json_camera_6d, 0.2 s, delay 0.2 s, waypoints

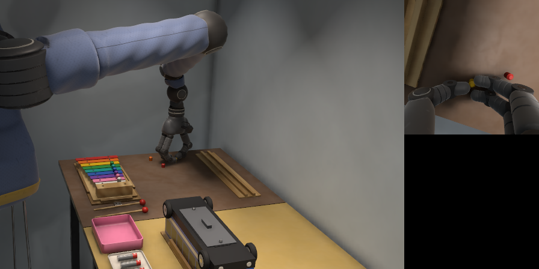R -106 97 2011, -6 95 30, -75 16 -64, 3, tips 0 -15 158, 15 13 160, -15 9 159. Base. Camera 719, 6 -95 -31
{"arm": {"position": [-0.106, 0.097, 2.011], "rotation": [0.658, 0.265, -0.705, -0.750, 0.156, -0.642], "gripper": 0.003, "thumb": [0.000, -0.015, 0.158], "index": [0.015, 0.013, 0.160], "middle": [-0.015, 0.009, 0.159]}, "base": [0.000, 0.000, 0.000]}

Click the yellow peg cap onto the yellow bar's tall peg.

{"arm": {"position": [-0.106, 0.070, 2.002], "rotation": [0.656, 0.267, -0.706, -0.753, 0.155, -0.640], "gripper": 0.000, "thumb": [0.000, -0.013, 0.157], "index": [0.015, 0.010, 0.158], "middle": [-0.015, 0.009, 0.158]}, "base": [0.000, 0.000, 0.001]}
